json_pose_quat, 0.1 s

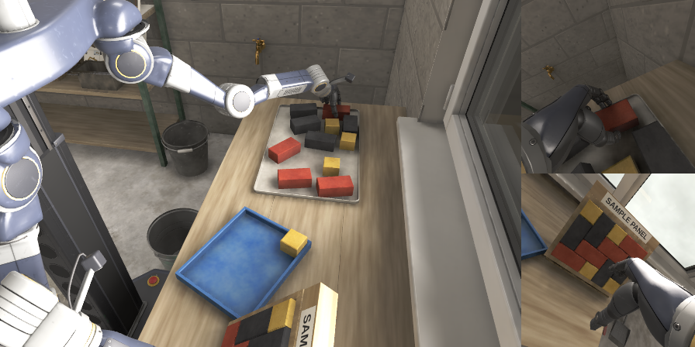R 340 -356 176, 0 0 -100, 100 0 0, 96, tips 15 -12 123, 21 106 124, 4 106 125, -13 107 122, -28 104 102. L 561 697 42, 29 10 -95, 2 -99 -10, 54, tips 15 -13 125, 24 -81 126, 6 -81 125, -10 -41 66, -21 -39 59. Base. Camera 572 -522 775, -19 73 -66, 98 21 -4
{"right": {"position": [0.340, -0.356, 0.176], "rotation": [0.001, -0.707, -0.707, 0.001], "gripper": 0.096, "thumb": [0.015, -0.012, 0.123], "index": [0.021, 0.106, 0.124], "middle": [0.004, 0.106, 0.125], "ring": [-0.013, 0.107, 0.122], "little": [-0.028, 0.104, 0.102]}, "left": {"position": [0.561, 0.697, 0.042], "rotation": [0.050, -0.988, -0.003, -0.148], "gripper": 0.054, "thumb": [0.015, -0.013, 0.125], "index": [0.024, -0.081, 0.126], "middle": [0.006, -0.081, 0.125], "ring": [-0.010, -0.041, 0.066], "little": [-0.021, -0.039, 0.059]}, "base": [0.000, 0.000, 0.000]}

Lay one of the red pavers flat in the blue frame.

{"right": {"rotation": [0.001, -0.707, -0.707, 0.000]}, "left": {"position": [0.561, 0.698, 0.039], "rotation": [0.051, -0.988, -0.003, -0.148], "gripper": 0.031, "thumb": [0.015, -0.023, 0.125], "index": [0.024, -0.069, 0.126], "middle": [0.006, -0.069, 0.125], "little": [-0.021, -0.038, 0.060]}}
